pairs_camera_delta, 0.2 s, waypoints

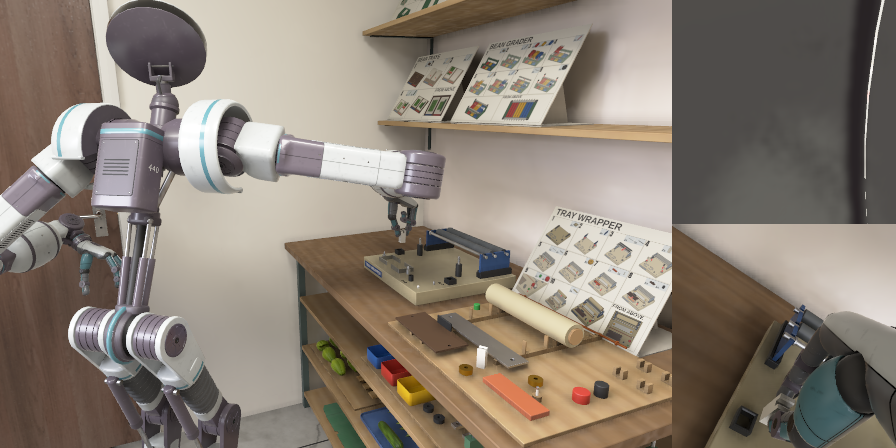R 239 26 1727, 2 97 24, 94 -10 32, 3, tips 22 42 153, 24 74 155, 9 56 79. L -760 202 1565, 19 96 -20, -98 20 7, 93, tips 21 -1 153, 30 -115 154, 6 -115 154. Base. Camera 1397, -2 -97 -24

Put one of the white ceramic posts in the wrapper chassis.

R: position x=-5 y=+15 z=+18 rotation rx=+0.4 ry=-0.7 rz=-0.6 grip=-3 thumb thumb_x=+2 thumb_y=+13 thumb_z=-4 index index_x=+2 index_y=-13 index_z=-4 middle middle_x=+0 middle_y=+0 middle_z=+0 | L: position x=+0 y=+1 z=-1 rotation rx=+0.0 ry=+0.0 rz=-0.1 grip=+1 thumb thumb_x=+0 thumb_y=+0 thumb_z=+0 index index_x=+0 index_y=+0 index_z=+0 middle middle_x=+0 middle_y=+0 middle_z=+0 | base forward=+0 left=+0 turn_left=+0.0
